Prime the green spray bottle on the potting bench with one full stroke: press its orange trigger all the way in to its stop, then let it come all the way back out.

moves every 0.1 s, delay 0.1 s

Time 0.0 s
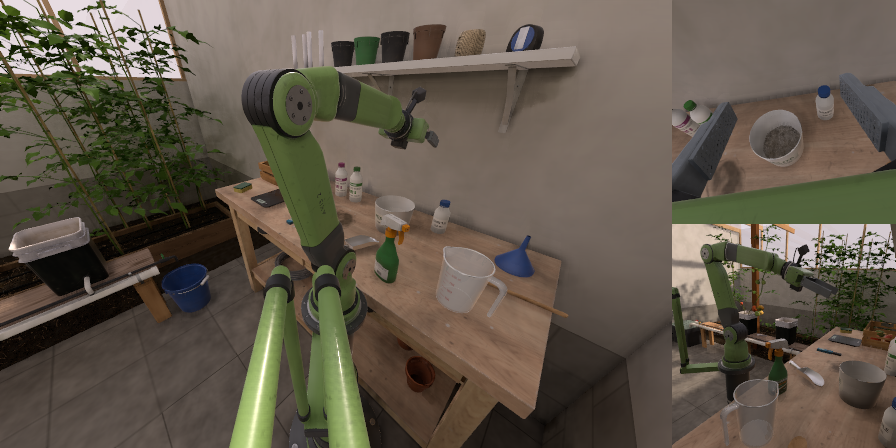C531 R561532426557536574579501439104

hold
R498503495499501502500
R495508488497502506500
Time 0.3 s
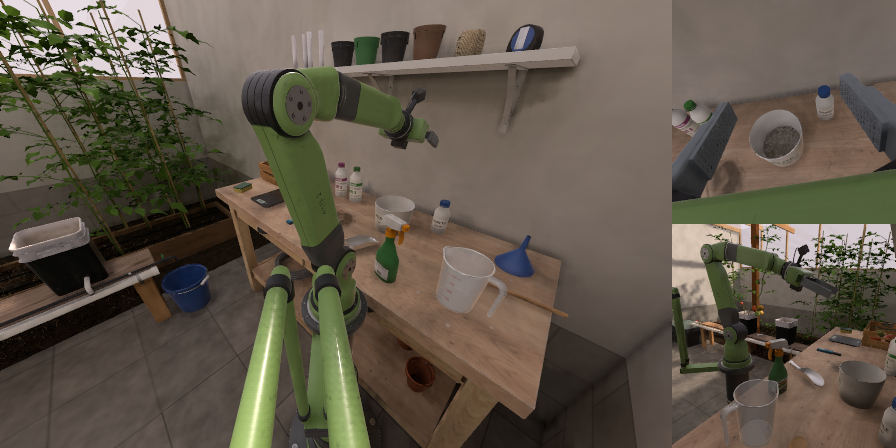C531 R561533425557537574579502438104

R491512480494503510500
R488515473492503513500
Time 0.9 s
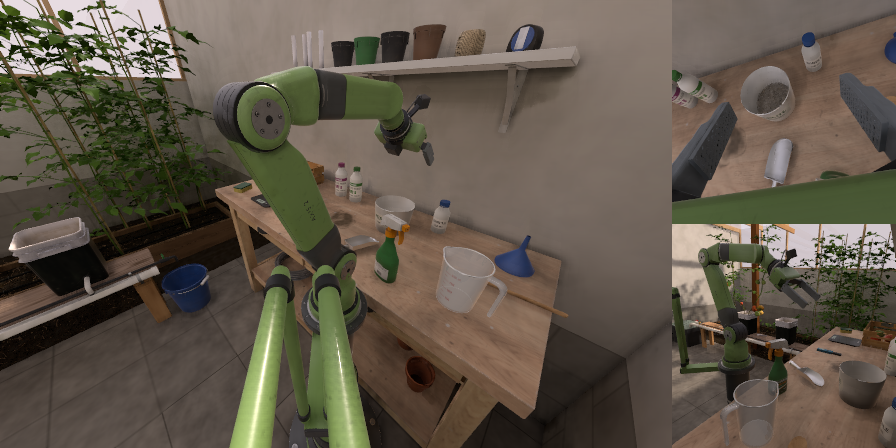C531 R553542408548563562572513432104

R485516468490504515500
R485517468490504515500
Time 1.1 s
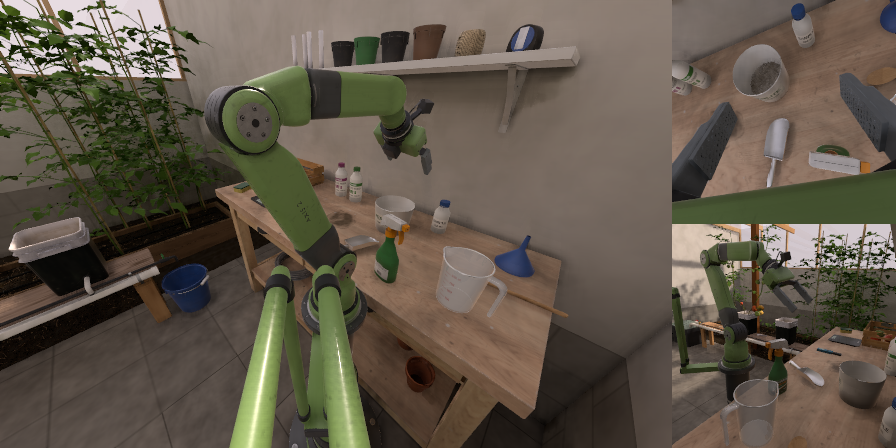C531 R550545402542571556568516429104

R485518468490504516500
R485520468490505516500
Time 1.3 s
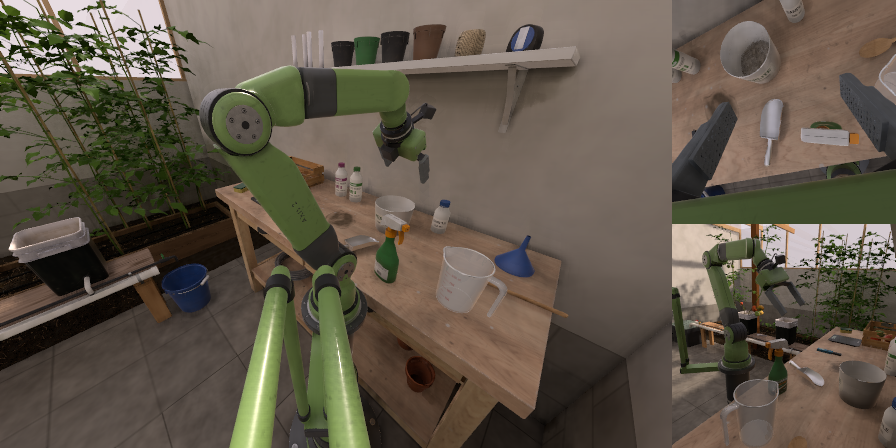C531 R547549395535579550565518426104

R485522469490505516500
R486524472491504515500
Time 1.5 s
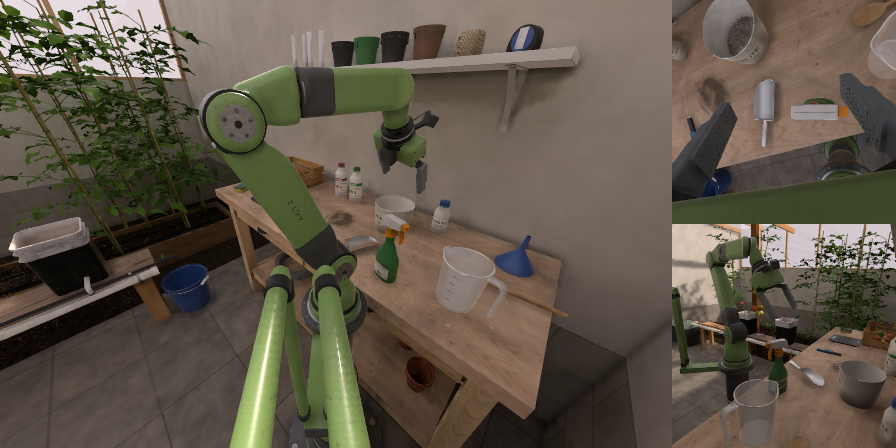C531 R544553389528586544560520422104

R488523476492503514500
R491519482493503511500
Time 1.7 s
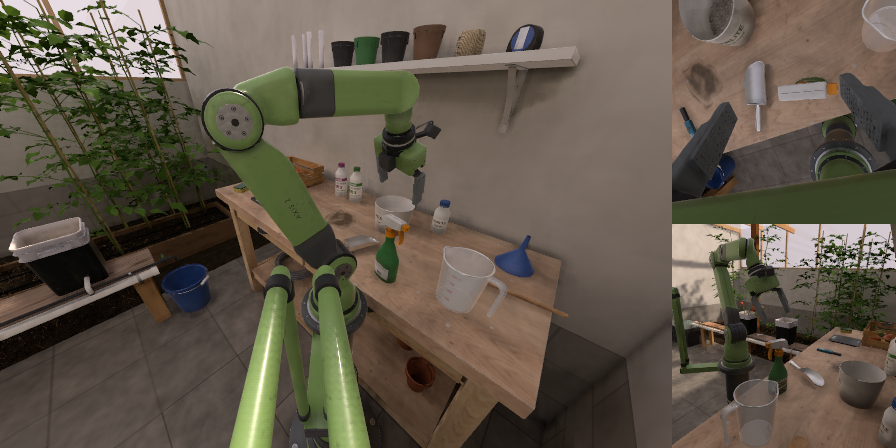C531 R541558384520590538556522420104

R495512490495502507500
R498505496
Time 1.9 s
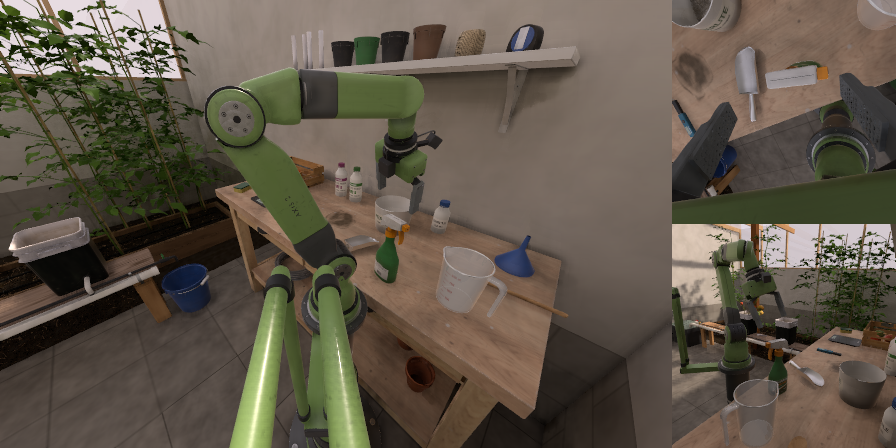C531 R540560382516592535554522418104

hold
R500500500
